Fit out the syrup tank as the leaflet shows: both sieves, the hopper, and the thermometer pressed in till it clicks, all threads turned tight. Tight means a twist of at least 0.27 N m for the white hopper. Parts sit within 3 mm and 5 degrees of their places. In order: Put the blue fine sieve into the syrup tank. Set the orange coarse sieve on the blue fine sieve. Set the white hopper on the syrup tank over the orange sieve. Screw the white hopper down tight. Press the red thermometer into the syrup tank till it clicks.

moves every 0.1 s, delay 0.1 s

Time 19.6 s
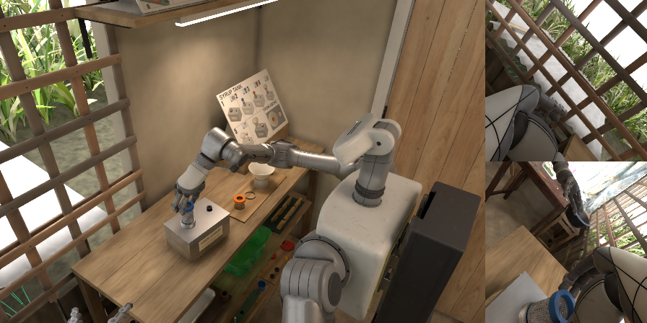C534 R458689464475596512442495419040t514523634i526579635m507579635r489546560e540681530 L419690371492521597598484512104t509510633i525388635m507387635r489387631e521719294

R501504501t500514497
Rt500514497
Rt500514497
Rt500514497
Rt500514497
R502500500t500514497
R502506500t500514497
R502513501t500514497
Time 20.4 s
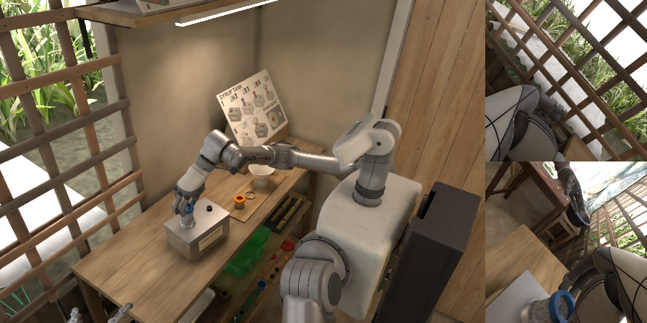C534 R457691464475596512442495419040t514523634i526579635m507579635r489546560e541683530 L419690371492521597598484512104t509510633i525388635m507387635r489387631e521719294

R502518500t500514498i500493499
R502519500t500514498
R502517500t500514497
R502515500t500511498i499495499m500495499
R502509500t500504500i499498500m500498500
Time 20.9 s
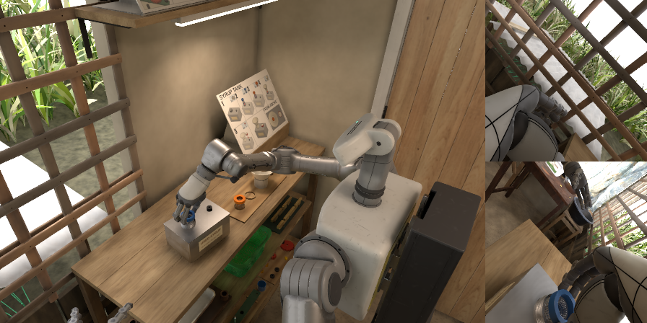C534 R458700464475596512442495419040t514523634i526579635m507579635r489546560e544689530 L419690371492521597598484512104t509510633i525388635m507387635r489387631e521719294

R502503500t500499500i500501500m500501500
hold
R501500501t500499500i500501500m500501500
Ri500501500m500501500
Rt500497500i500503500m500503500
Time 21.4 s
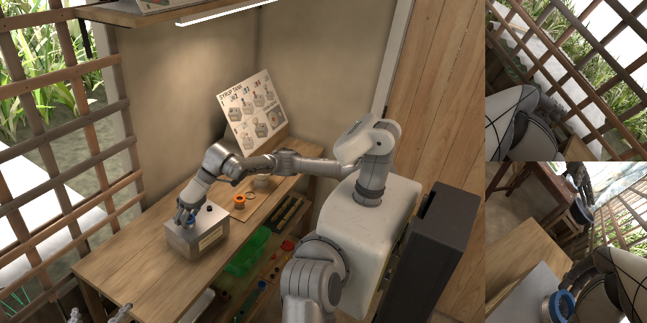C534 R458703464475596512442495419044t514521634i526580636m507581636r489546560e544691530 L420690371492521597598484512104t509510633i525388635m507387635r489387631e521719294

Rt499494500i500508500m500506500r500499503
Rt499492500i500509500m500508500r500498506
Ri499506500m500505500r500497507
Rr500499506
Rr500500505
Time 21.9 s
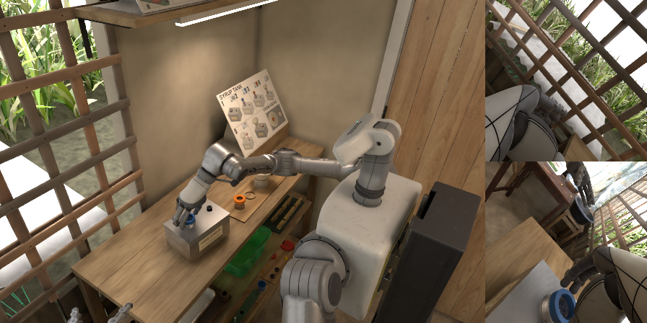C534 R458703464475596512442495419061t512513634i526590636m507589636r489543567e544691530 L419690371492521597598484512104t509510633i525388635m507387635r489387631e521719294

Rr500500503
R502498500t500501500i500499500m500499500r500500502
R502490500500501500500
R503480502500502500500
R511475511501505500500
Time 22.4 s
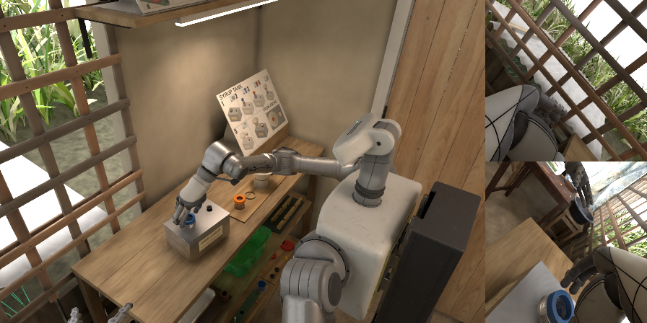C534 R458700464476596512441495420060t512513634i525589636m507589636r489544571e544690530 L419690371492521597598484512104t509510633i525388635m507387635r489387631e521719294

R523475524501508501500e514493515
R531483534500510501500
R535495539500511500500
R535505540500511500500
R534509539500511500500
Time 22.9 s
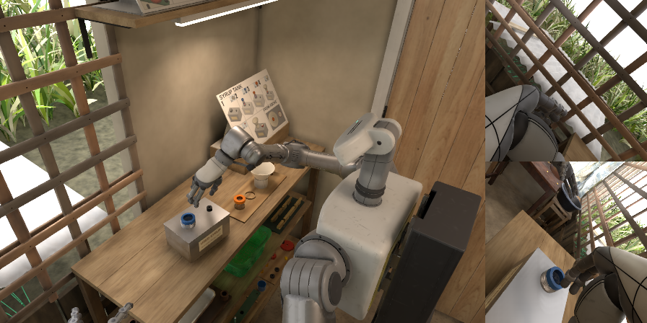C534 R471692480476596517428495430059t512513634i525589636m507588636r489544571e554687539 L420690371492521597598484512104t509510633i525388635m507387635r489387631e521718294

R534514539501511499500
R534518538501511499500
R533522537501512500500
R532524536500512500500
R530528533500511500500e546519502
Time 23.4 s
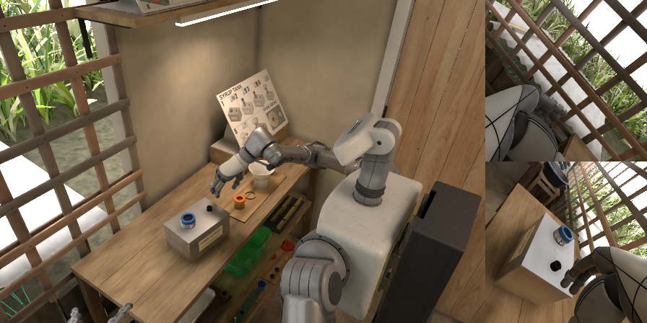C534 R489701500480595522415494447059t512513634i525589636m507588636r489544571e579694549 L420690371492521597598484512104t509510633i525388635m507387635r489387631e521718294

R527531530501510499500e544521499
R521527524501509500500
R515521516501507500500
R508513508
hold
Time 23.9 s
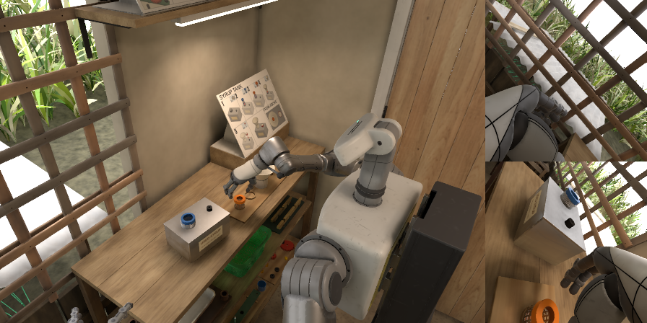C534 R500715513484595525408494461059t512513634i525589636m507588636r489544571e601704548 L420690371492521597598484512104t509510633i525388635m507387635r489387631e521719294

R501500500
hold
hold
hold
R502505501
R502510501
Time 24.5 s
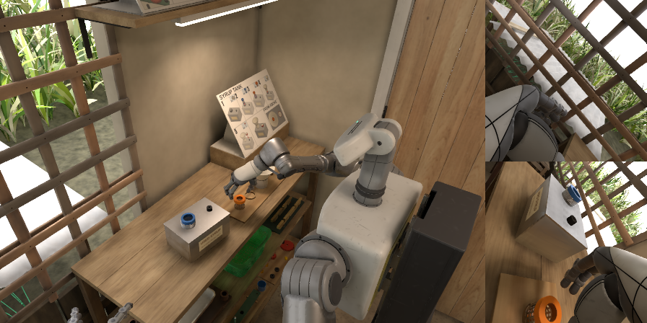C534 R500716514484595526408495461059t512513634i525589636m507588636r489544571e602704548 L420690371492521597598484512104t509510633i525388635m507387635r489387631e521719294

R502512501
R502512500t500501500i500499500m500498500
R501512500t501505500i500495500m500494500
R501510500t501508500i500492500m500491500
Rt502510500i500490500m500490500
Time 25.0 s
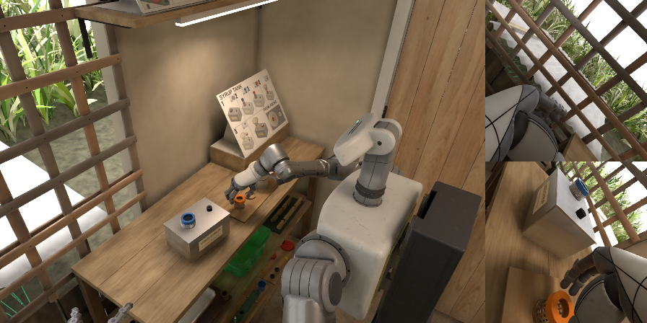C534 R500722514484595526408495461053t513516634i525586636m507584636r489544571e604708546 L420690371492521597598484512104t509510633i525388635m507387635r489387631e521719294

R501501500t502510500i500489500m500495500
R501499500t500499500i500494500m500499500
Rt500502499i500499499m500497499
R501498500t501508498i500497499m500494498r500500498
R501490500t501515498i499495499m500493498r500500497
